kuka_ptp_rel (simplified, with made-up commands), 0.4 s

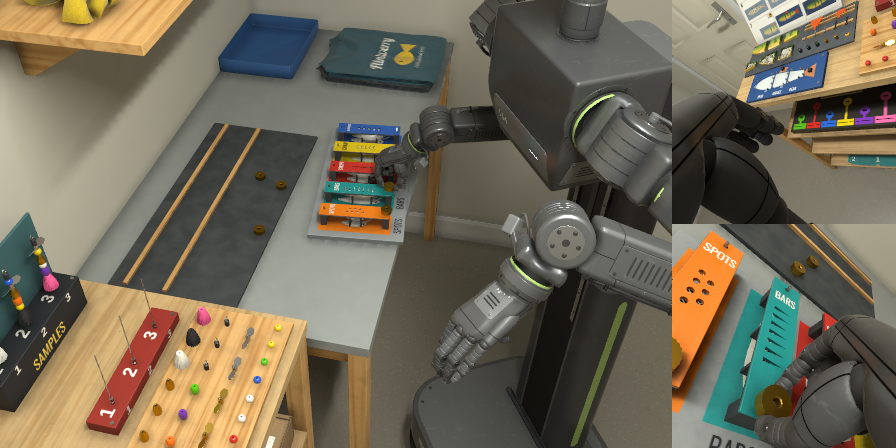R joints -46 -1 14 136 -9 -59 33, 240 -320 886, 0 1 -100, 78 -62 0, 11, tips 13 23 104, 13 54 105, 6 38 53, -8 36 47, -18 35 43. L joints 117 104 -101 136 -109 77 -137, 380 390 1194, 0 0 -100, -99 -17 0, 81, tips 13 10 103, 18 -89 104, 3 -90 105, -11 -90 102, -24 -88 86. Torso joints 861. Base. Camera 698 927 1963, -19 -72 -67, -96 27 -2

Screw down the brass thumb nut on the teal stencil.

R: PTP_REL {A1 -1.40, A2 3.77, A3 -0.50, A4 -0.33, A5 2.26, A6 1.65, A7 0.71}
R: GRIP(10.6)
R: SET_thumb({thumb_x -2.7, thumb_y -10.7, thumb_z 2.7})
R: SET_index({index_x -2.2, index_y 10.9, index_z 2.9})
R: SET_middle({middle_x 0.0, middle_y 0.0, middle_z 0.2})
L: PTP_REL {A1 0.00, A2 -0.06, A3 0.00, A4 0.07, A5 -0.03, A6 0.04, A7 0.11}
